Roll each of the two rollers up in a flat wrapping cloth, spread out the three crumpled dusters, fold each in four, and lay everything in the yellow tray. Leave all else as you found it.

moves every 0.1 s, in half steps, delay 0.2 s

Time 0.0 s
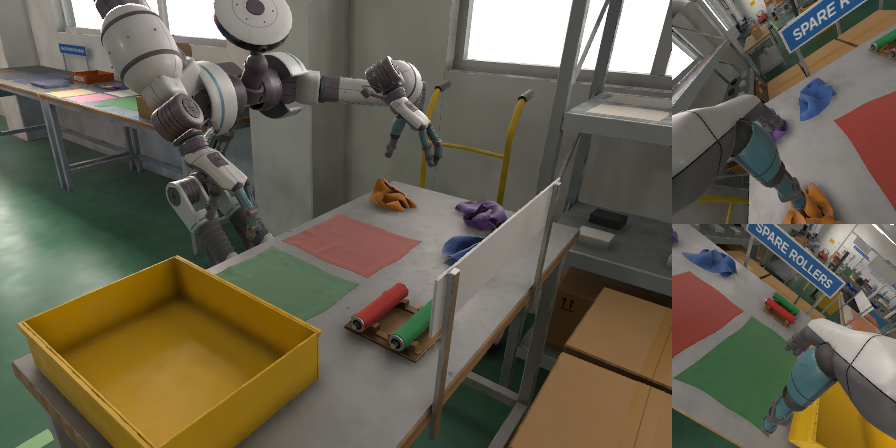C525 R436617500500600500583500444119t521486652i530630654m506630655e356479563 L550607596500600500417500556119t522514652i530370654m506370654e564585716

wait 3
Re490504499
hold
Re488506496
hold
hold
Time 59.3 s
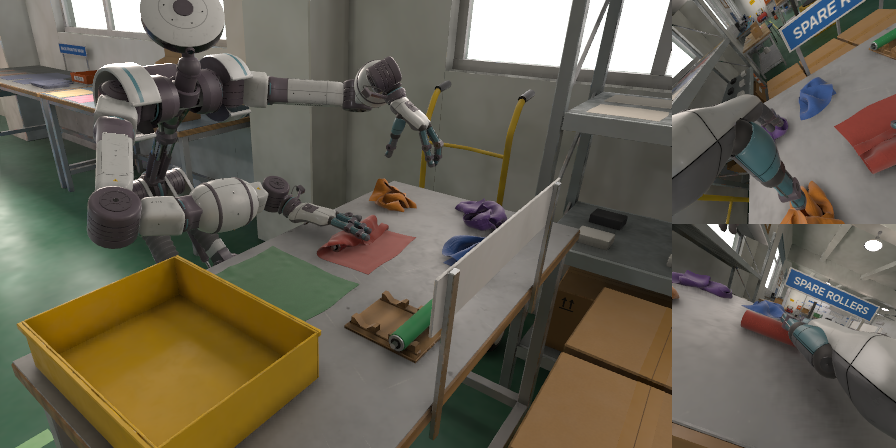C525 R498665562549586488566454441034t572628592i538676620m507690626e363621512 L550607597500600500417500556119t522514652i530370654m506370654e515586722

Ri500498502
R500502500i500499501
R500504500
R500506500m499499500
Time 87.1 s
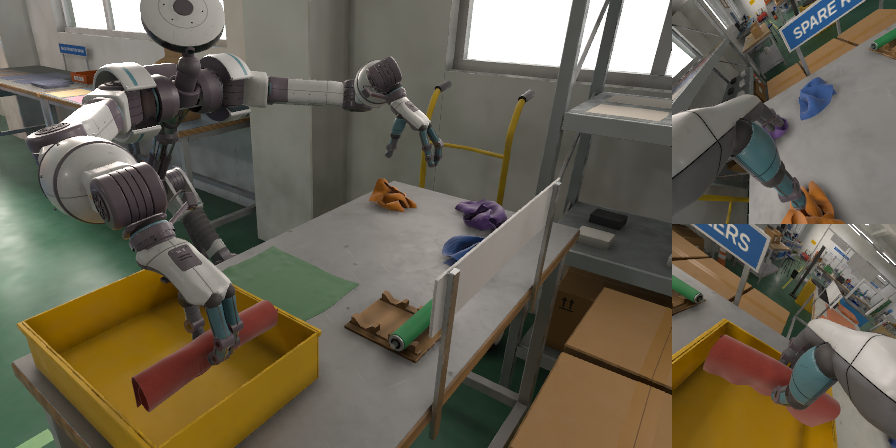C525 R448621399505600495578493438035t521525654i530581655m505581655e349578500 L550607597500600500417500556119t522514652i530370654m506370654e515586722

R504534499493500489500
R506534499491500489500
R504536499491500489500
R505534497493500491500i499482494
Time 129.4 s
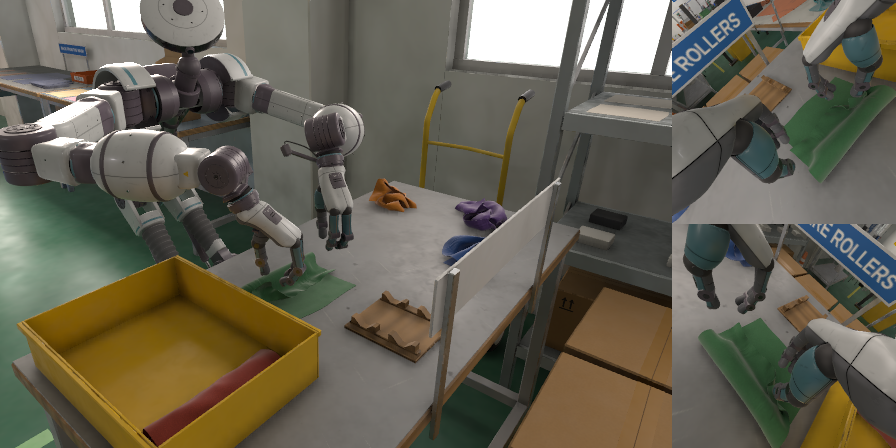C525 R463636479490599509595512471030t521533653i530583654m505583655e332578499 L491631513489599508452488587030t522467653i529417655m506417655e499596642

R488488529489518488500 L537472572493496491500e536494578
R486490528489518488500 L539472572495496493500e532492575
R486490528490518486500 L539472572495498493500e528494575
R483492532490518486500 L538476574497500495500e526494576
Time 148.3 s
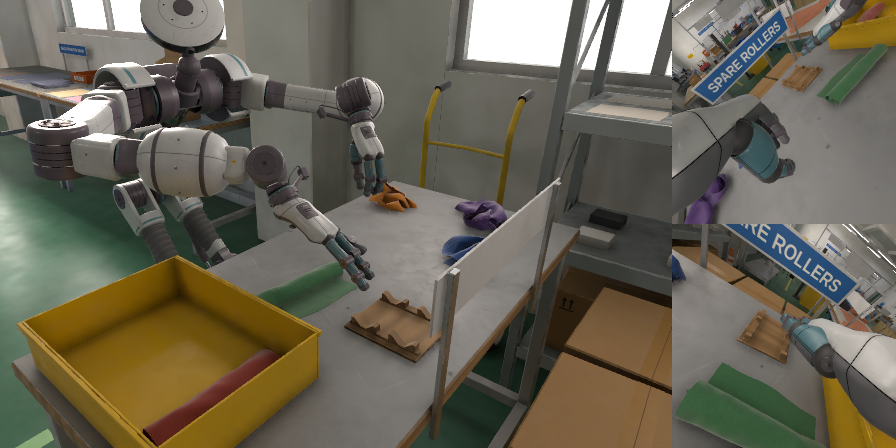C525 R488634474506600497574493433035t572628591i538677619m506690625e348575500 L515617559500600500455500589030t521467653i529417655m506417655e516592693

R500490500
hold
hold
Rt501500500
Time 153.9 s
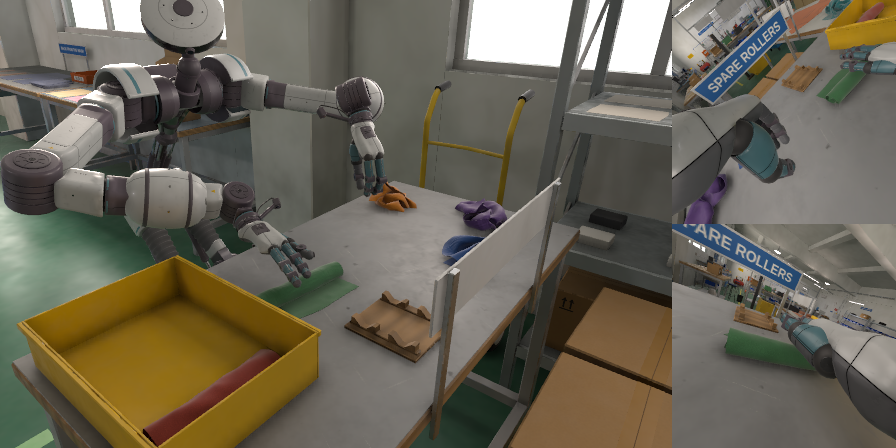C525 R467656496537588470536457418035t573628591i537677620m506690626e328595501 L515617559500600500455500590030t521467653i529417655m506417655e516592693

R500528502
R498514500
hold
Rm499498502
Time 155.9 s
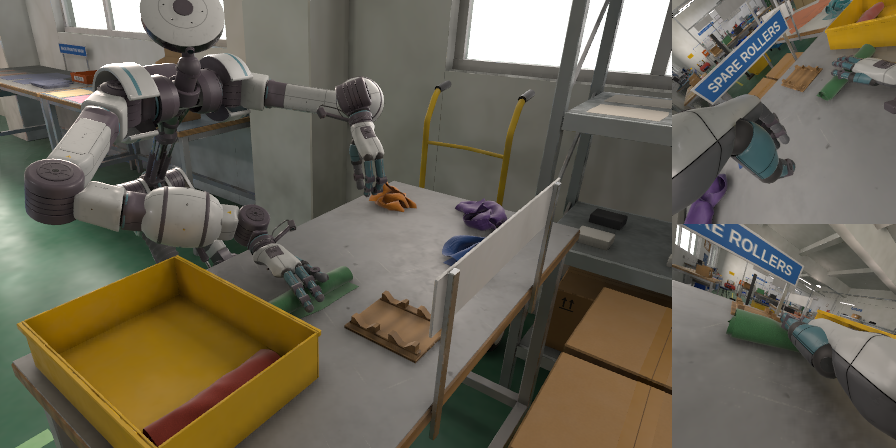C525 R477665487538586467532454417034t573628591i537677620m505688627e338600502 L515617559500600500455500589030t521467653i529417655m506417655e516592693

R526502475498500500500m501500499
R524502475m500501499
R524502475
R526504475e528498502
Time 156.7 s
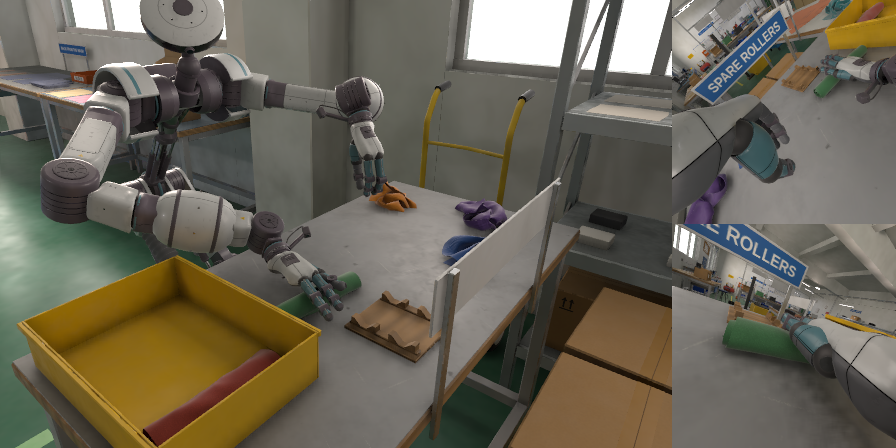C525 R488664476539585465531452418035t572628591i537677620m506690626e347600503 L515617559501600500455500589030t521467653i529417655m506417655e516592693

R521504477
R519506480498500500500e520498503
R516506486t501500500
R511506491
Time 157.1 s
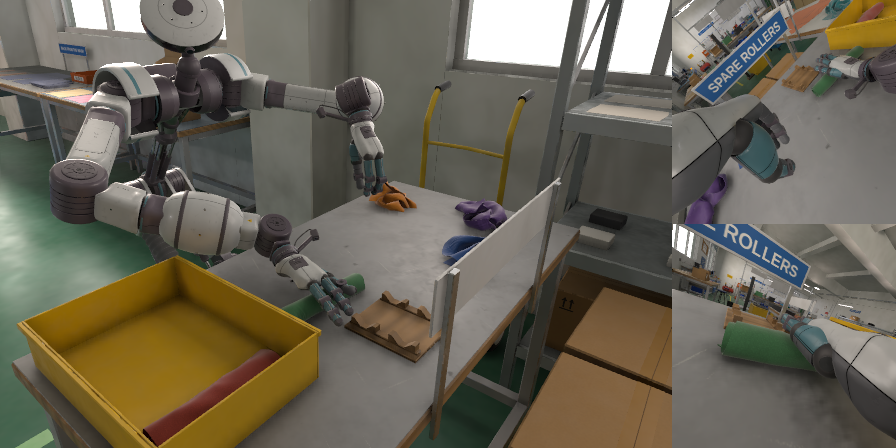C525 R493664471539585465531452418035t572628593i537677620m506690626e351601503 L515617559501600500455500589030t521467653i529417655m506417655e516592693

R505508495
hold
R500508500t501500499
Rt500500499
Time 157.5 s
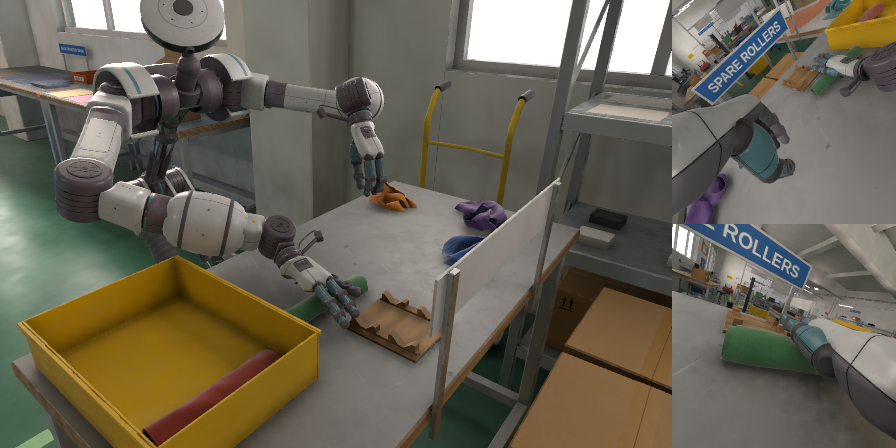C525 R495664469540585465531452418036t573627592i537677620m506690626e353600504 L515617559500600500455500589030t521467653i529417655m506417655e516592693

Rt499501499
R502506500
R502504500
R500502500
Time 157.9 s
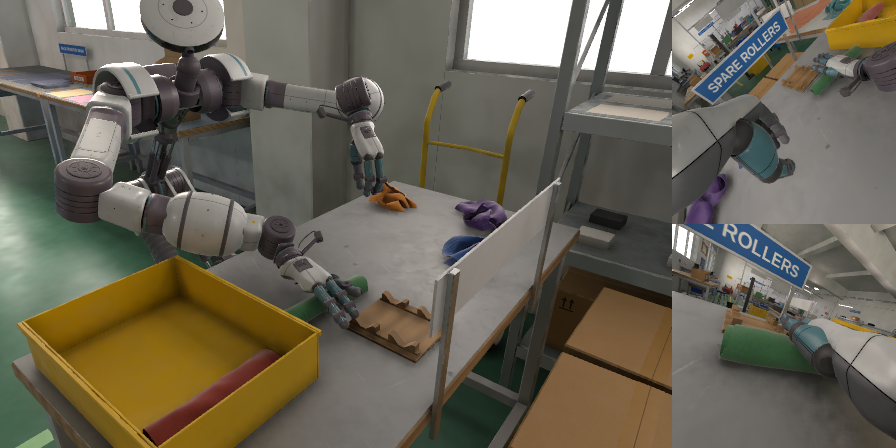C525 R495664469540585465531452418035t573628591i537677620m506690626e353600504 L515617559500600500455500590030t521467653i529417655m506417655e516592693

R498500500t499500501
R498496500
R500494500
R500492500
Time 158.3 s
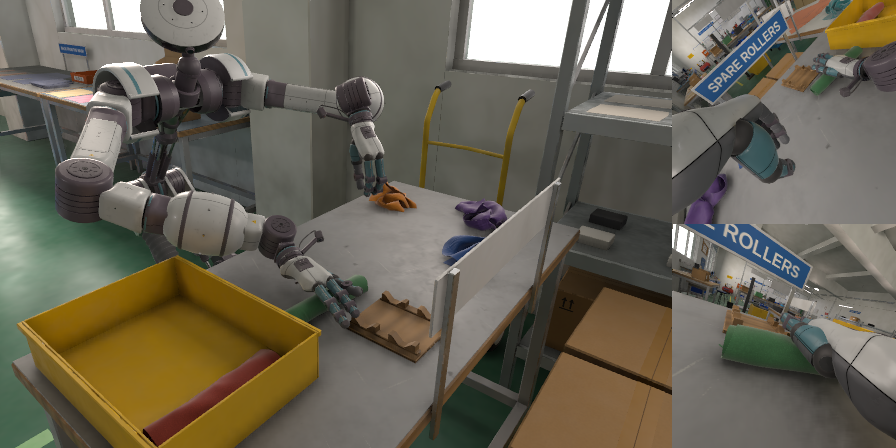C525 R495663469540585465531451418035t573628591i537677620m506690626e353600504 L515617559500600500455500589030t521467653i529417655m506417655e516592693

R500492500
R500492500t501500500
R500494500
R500494500t501500500
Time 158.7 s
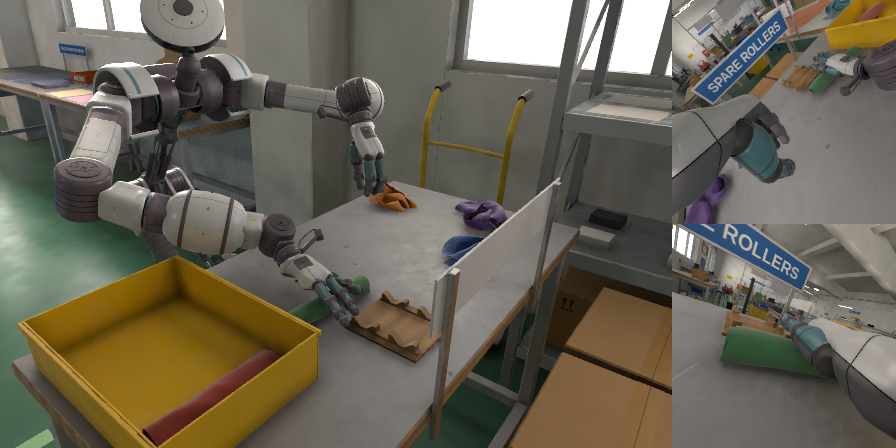C525 R495662469539585464531451418035t573628592i537677620m506690626e353600503 L515617559500600500455500589030t521467653i529417655m506417655e516592693

hold
hold
Rt499500500
Rt498501500
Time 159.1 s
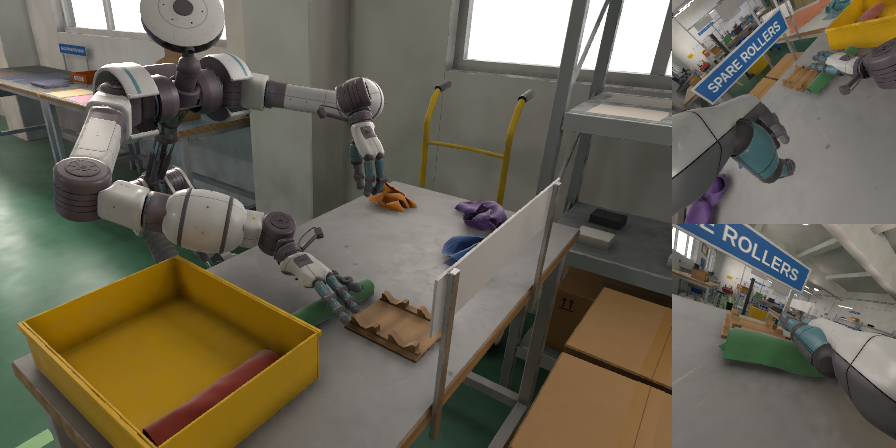C525 R495661469540585464531451418036t575627592i537677620m506690626e353599503 L515617559500600500455500589030t521467653i529417655m506417655e516592693

hold
R500498500
R500486500t500500499
R500472498500500502500t501500500
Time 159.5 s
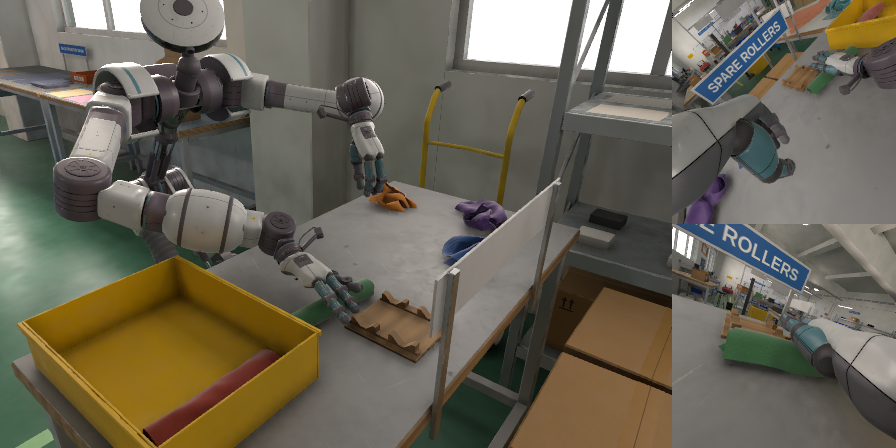C525 R495661469539585464531451418035t573628592i537677620m506690626e353599503 L515617559500600500455500589030t521467653i529417655m506417655e516592693

R500454498503496506500t499500500e495466493
R500444498509490511500e489452490
R498444498512486518500e489446490
R498452498515484522500e499446492
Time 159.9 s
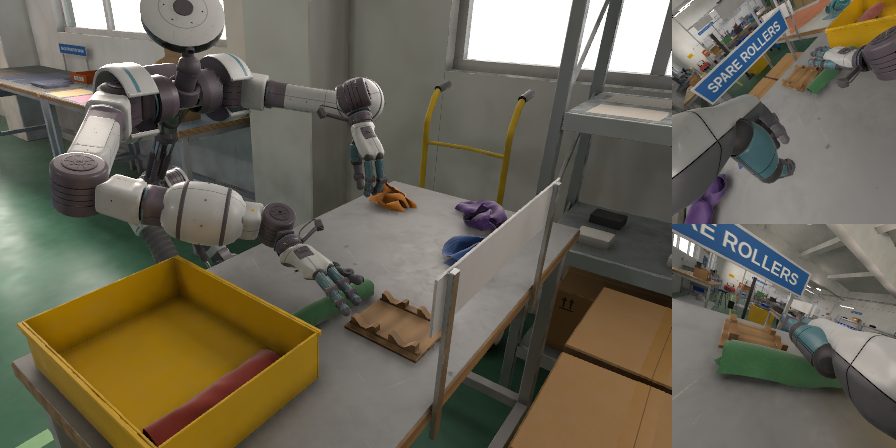C525 R495654469538586466534453418035t573628592i537677620m506690626e352596503 L515617559500600500455500589030t521467653i529417655m506417655e516592693

R500456498517484523500e501446494
R500456498517484523500e505448497
R499456496515484522500
R499456496515484522500
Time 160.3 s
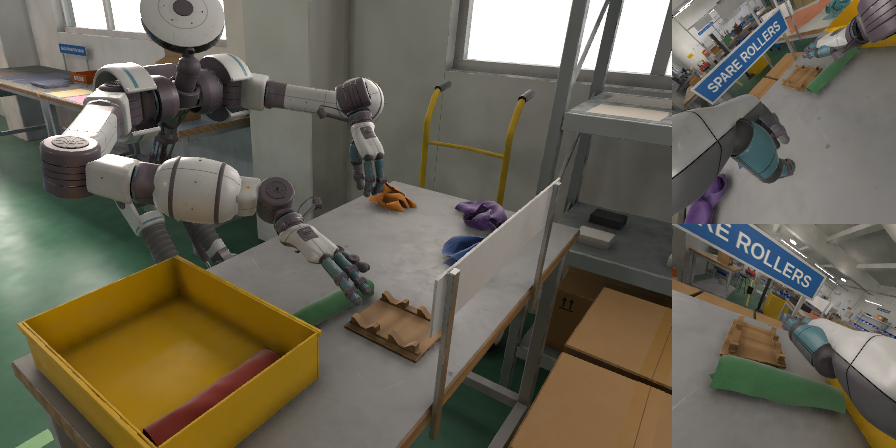C525 R494645469527594479549468419035t572628592i537677620m506690626e351585501 L515617559500600500455500589030t521467653i529417655m506417655e516592693

R501458496517484523500
R502456498515484522500
R502462498513484520500
R500468498512486518500e524472505
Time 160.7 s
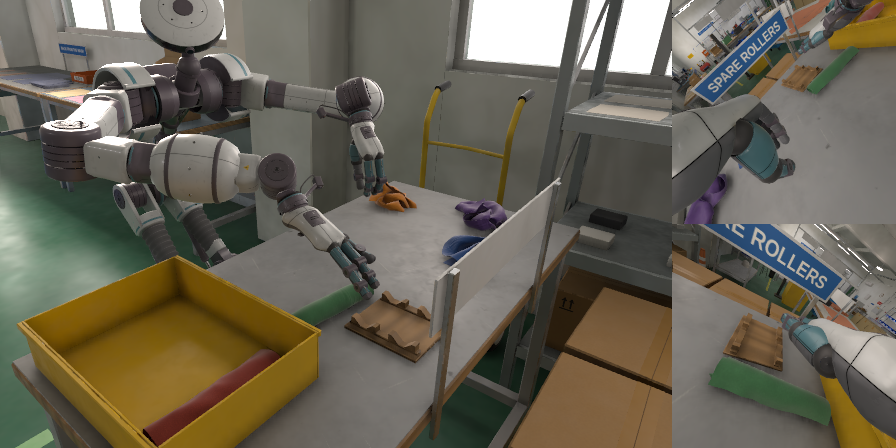C525 R494637469514598490561483422035t572628592i537677620m506690626e354576501 L515617559500600500455500589030t521467653i529417655m506417655e516592693

R498476498508490513500e518476504
R500484500505494507500
R500494500504498503500
hold
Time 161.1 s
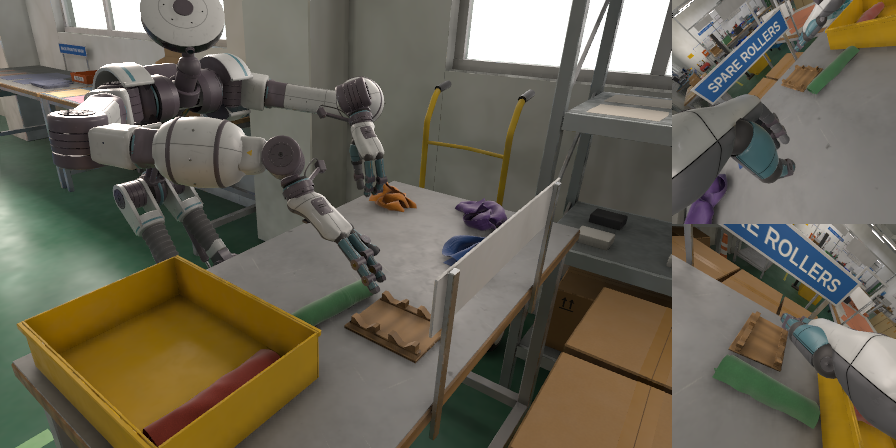C525 R493630469501600499570498429035t572628592i537677620m506690626e358570502 L515617559500600500455500589030t521467653i529417655m506417655e516592693

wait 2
Rt504498501i500498502m500499500
Rt523478514i498488513m500492508
Rt526443536i495473524m500473520
Rt500410554i494464527m499455525
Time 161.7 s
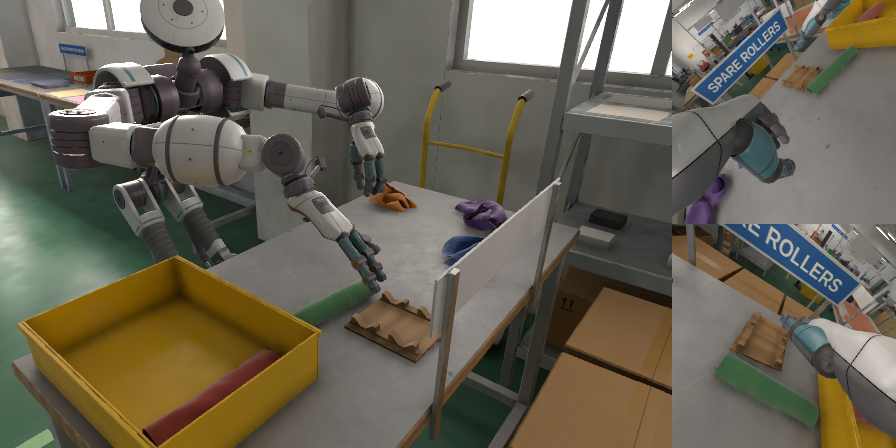C525 R493629469501600500570500429035t573628592i537677620m506689626e359570502 L515617559500600500455500589030t521467653i529417655m506417655e516592693

Rt447393548i495466520m499455518
Rt431416525m500470508
Rt445451504
Rt476479496
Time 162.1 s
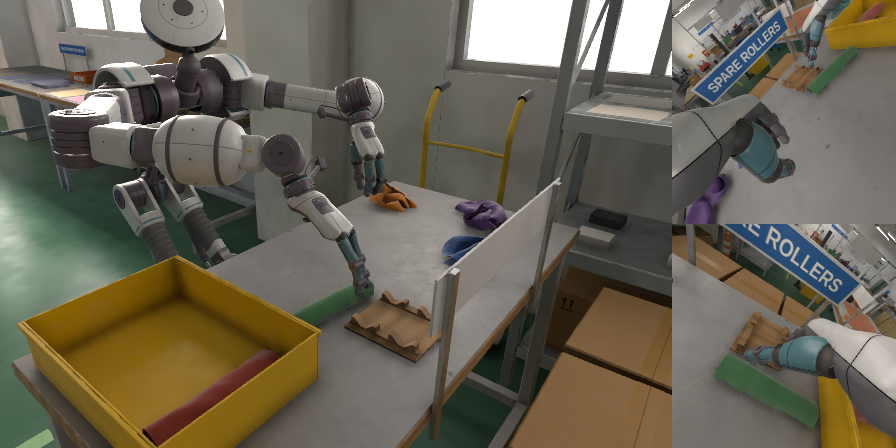C525 R493629469501600500570500429072t591555639i532645647m506652650e359570502 L515617559500600500455500589030t521467653i529417655m506417655e516592693

Rt489491497
Rt495503500i500496501m500496500
R500502500t497509501i500493501m500492500
R500506500500500502500t499512501i500491500m500490500
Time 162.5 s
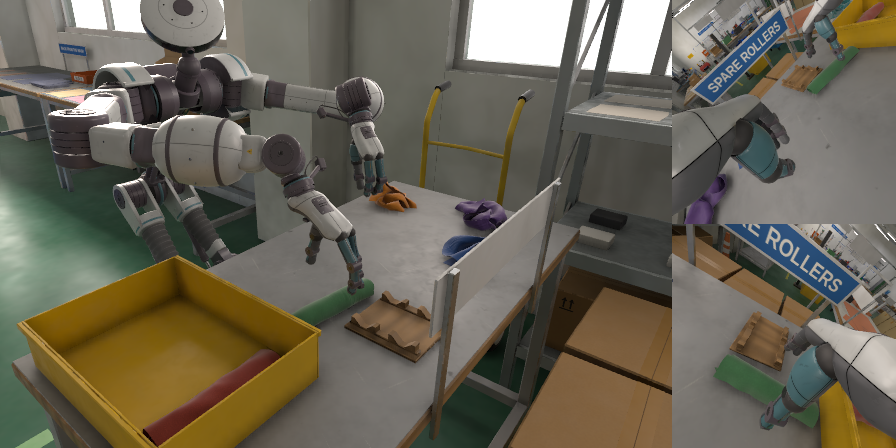C525 R493629469501600500570500429119t524488652i530628654m506631655e359570502 L515617559500600500455500589030t521467653i529417655m506417655e516592693

R500508500t500511500i500495498m500489500
R500508500t500510500i500497498m500490500
R500508500t500510500i500496499m500490500
R500510500t500506500i500493500m500490500
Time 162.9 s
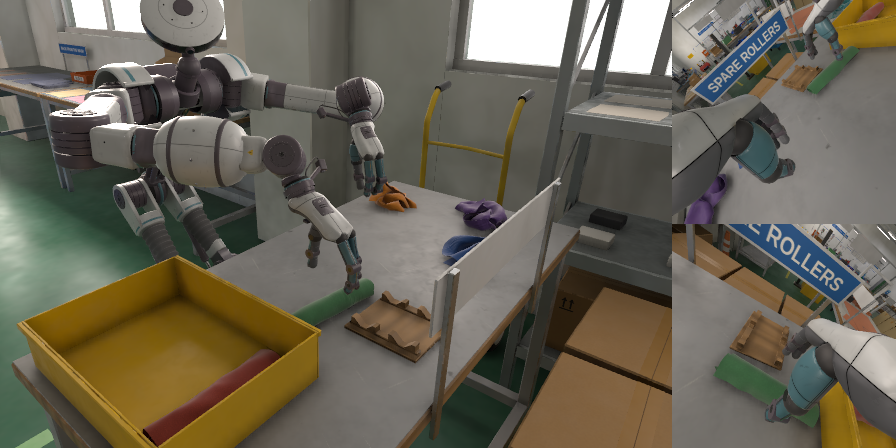C525 R493630469500600500570500429097t522500653i530616656m506620655e359570502 L515617559500600500455500589030t521467653i529417655m506417655e516592693

R500510500t500505500i500490500m500495500
R500510500t500504500i500495500m500495500
R500510500i500495500m500495500
R500510500t500503500i500498500m500498500
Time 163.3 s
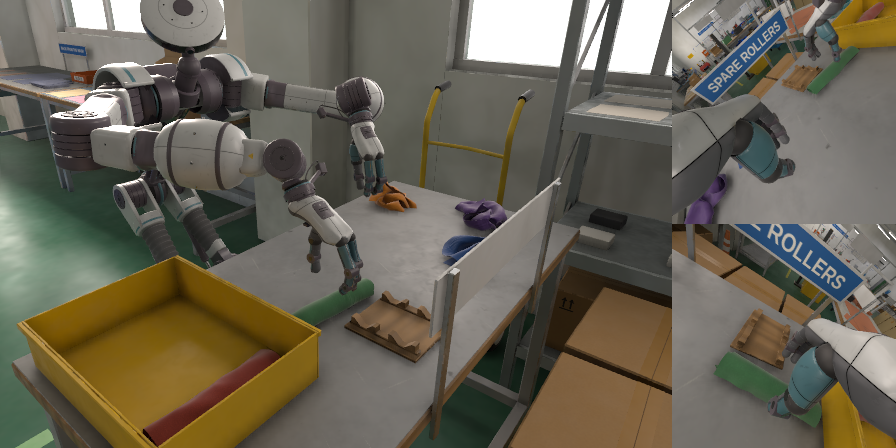C525 R493632469500600500570500429080t522509653i530610655m506608655e359571502 L515617559500600500455500589030t521467653i529417655m506417655e516592693

R500510500t500511500i500492500m500496500
R500508500t499500500i500499500m500499500
R500508500t500497500
R500506500
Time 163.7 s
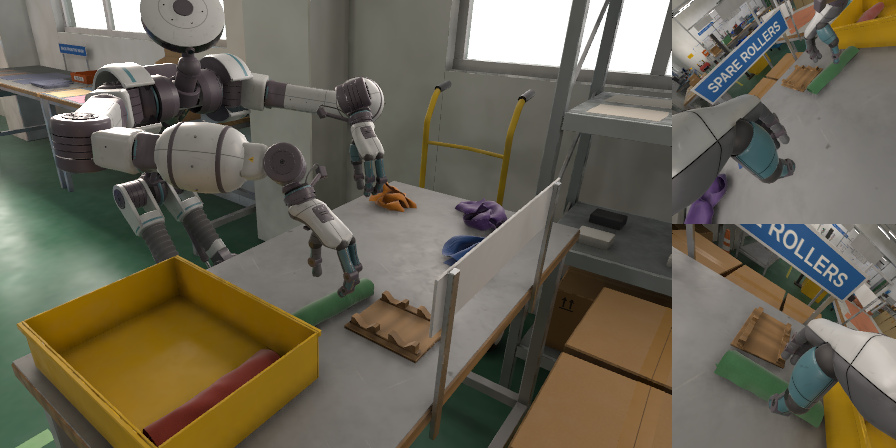C525 R493634469500600500570500429068t522515653i530603655m506604655e359572502 L515617559500600500455500589030t521467653i529417655m506417655e516592693

R500504500t500498500
R500502500
hold
hold
